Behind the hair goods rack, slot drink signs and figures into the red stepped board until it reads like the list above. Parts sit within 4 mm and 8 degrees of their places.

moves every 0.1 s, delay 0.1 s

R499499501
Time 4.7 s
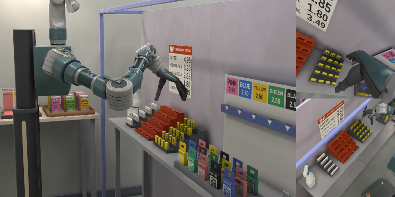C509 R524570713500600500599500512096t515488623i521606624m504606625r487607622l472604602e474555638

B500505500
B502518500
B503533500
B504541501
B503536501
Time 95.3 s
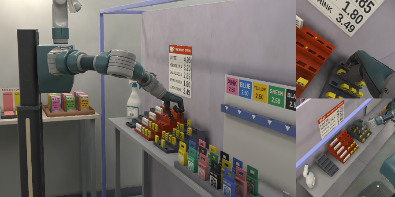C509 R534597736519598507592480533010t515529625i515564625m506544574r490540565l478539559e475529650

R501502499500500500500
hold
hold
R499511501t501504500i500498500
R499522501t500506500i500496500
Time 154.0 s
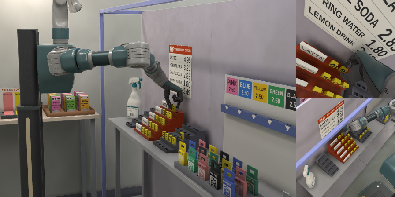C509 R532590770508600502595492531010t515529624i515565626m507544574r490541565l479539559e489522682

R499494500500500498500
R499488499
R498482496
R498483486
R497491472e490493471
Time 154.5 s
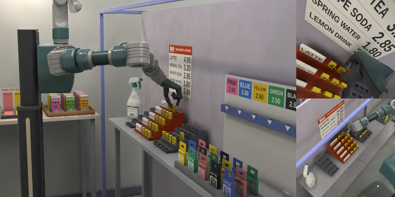C509 R531584769512599503594488531010t515529624i515565626m507544574r490540566l479539560e488520678

R498501459501500499500e486500462
R499508451501499498500e481505454
R501513447501499498500e477508452
R502515447501499498500
R504516448501499497500
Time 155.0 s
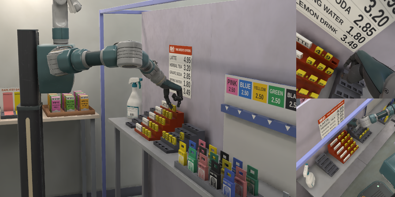C509 R532587746514599505594485532010t515529624i515565626m507544574r490540566l479539560e478522655

R505518448500499497500
R505518448500499497500e469510463
R505517449e469509467
R505517451501500498500e471509473
R505517454e475507479
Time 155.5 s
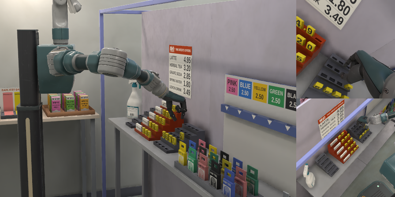C509 R535596719518598507592480533010t515529624i515565626m507544574r490540566l479539560e463528637

R504516463
R502513476
R500510488
R500504496
hold
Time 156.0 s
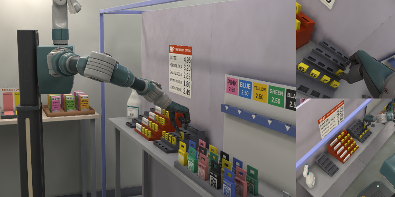C509 R537602705519598507592479533010t515529624i515565626m507544574r490540566l479539560e457530632

hold
hold
R499511501t500505500i500493500
R499522501
R499519501t500505500i501493500
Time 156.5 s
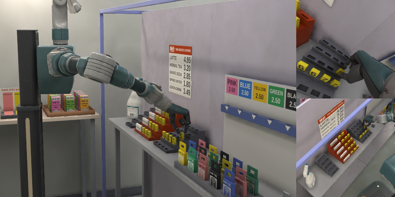C509 R537607705519598507592480533004t515532624i515560626m507544574r490540566l479539560e457532633

Rt500505500i501492499
Rt500504500i501493500
Rt500501499i500497499
Rt501506498i501494498m500500499r500500499l500500499
R499498500t501511496i502490496m500500497r500500497l500500497
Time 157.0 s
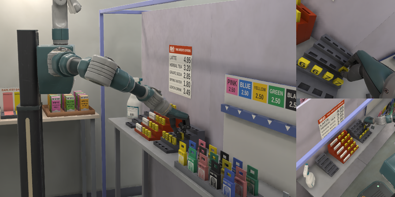C509 R537609705519598507592479533001t515534625i516556626m507544574r490540566l479539560e458533633

R499492501
R499483502t501512496i502490496m500500497r500500497
R499476510t501511497m500500497r500500497l501501498
R497473520m500500497l501501498e508486507
R496473534499500501500m500500497r500500497l501501498e516486512
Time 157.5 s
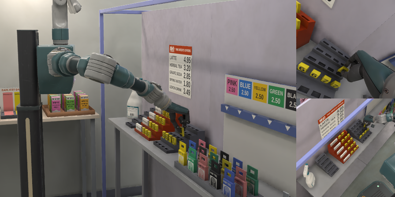C509 R537602707519598507592479532000t515535624i517555626m507544569r490540562l479540556e457531633

R495475545m500500497r500500497l500500498e523488519
R494479551499501502500e529491527
R494481551499502502500t502510497m500500497r500501497l500500498e530490531
R495481552e530489535
R495482552499501501500
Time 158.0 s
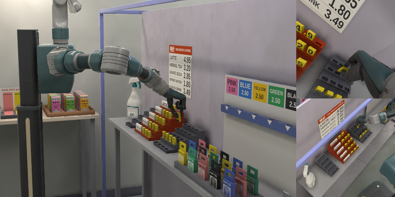C509 R534590732517598505593482531000t515535624i517555625m507544565r490541558l479540553e472524648

R496484553499501502500t502511497m500501498r499501499l500501499
R497486552
R499490549500501501500e522494542
R501494543r500501499l500501499e518495539
R501500531
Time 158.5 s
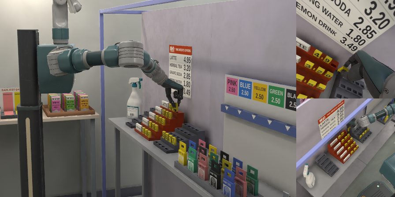C509 R534584758514599504594485530000t515535624i517555626m507545563r490542557l478542552e485520669

R501506518
R500506508
hold
hold
hold
R501502500499501502500
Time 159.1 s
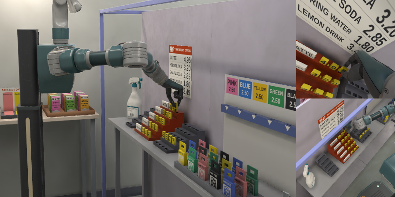C509 R534586762514599504594485530000t515535624i517555626m507545563r490542556l478542551e487521673

R503505500499503503500
R504507500499503503500
R503507500499501501500
R500507500
R498508501
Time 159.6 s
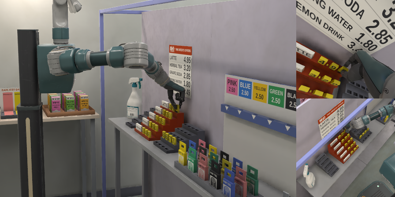C509 R536589762511599503596489527000t515535624i517555625m507545563r490542556l478542551e487523675

R498506501
hold
hold
Rt502508498i501493498r500501500
R499498501t500503499i500498499
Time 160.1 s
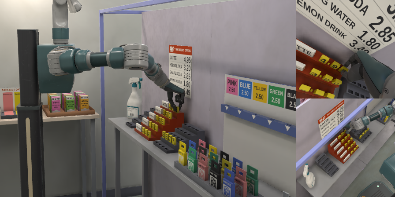C509 R535590762511599502596489527000t515535624i517555626m507545563r490542556l478542551e488524675

Rt500499500i500501500r500499500
R498499501501500499500i500501500r500499500
R498500500501500498500t500498500i500502500
R498500500501500497500t500498500i500502500
R498499500501500496500t500494500i499506500m500500502r500500501l500499501
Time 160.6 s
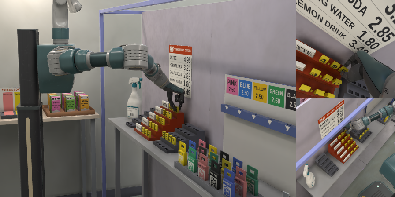C509 R535590762513599504595487527003t515533625i517558626m507545563r490542556l478542551e487524675

R498499501501500496500t500496500i499506500r500498503l500500503
R498495501m500499507r500499506l500499504
R498489500m500499504r500499504l501498506e499491500
R497476499i499501500m499499507r500500503
R494467497m499500505r500500502l500499502
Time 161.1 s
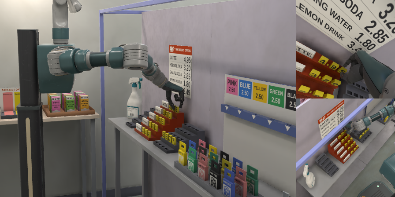C509 R535585762517598505595482527010t515529625i516564626m507544569r490540561l478540557e487521673

R482465490m499500505r500500502l500500502
R470468483m500500502r500500502
R461475476m500500502r500500502e483484471
R458482474r500500502e482488471
R458489475r500500502l501499501e482493471
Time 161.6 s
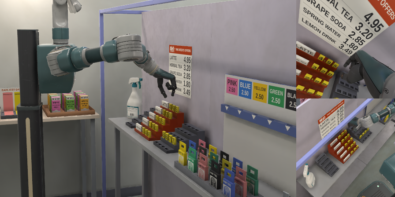C509 R520571752517598505595482527010t515529625i515564626m506543574r490540564l478540559e480513661

R462492478e483496475
R470496483
R479498489
R489499495
hold
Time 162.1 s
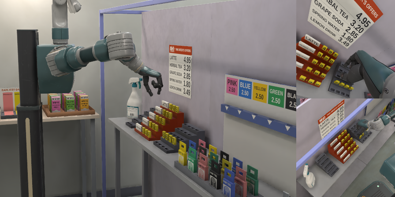C509 R507569744517598505595482527010t515529625i515564626m506543574r490540566l479539560e474512652

R499500501
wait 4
R498500501
hold
hold
hold
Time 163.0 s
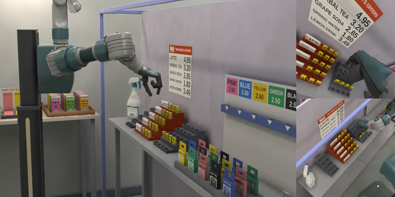C509 R507569744517598505595482527010t515529625i515564626m506543574r490540566l479539560e474512652

hold
hold
hold
hold
hold
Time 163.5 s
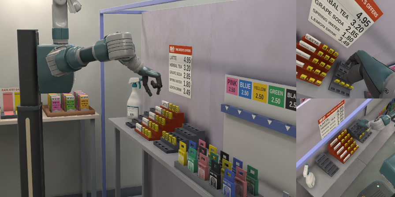C509 R507569744517598505595482527010t515529625i515564626m506543574r490540566l479539560e474512652

hold
hold
hold
hold
hold
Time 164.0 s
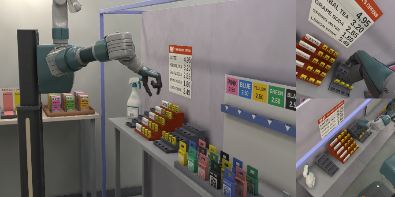C509 R507569744517598505595482527010t515529625i515564626m506543574r490540566l479539560e474512652

hold
hold
hold
hold
hold
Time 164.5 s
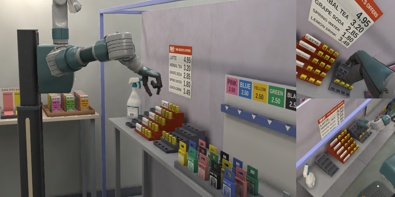C509 R507569744517598505595482527010t515529625i515564626m506543574r490540566l479539560e474512652

done
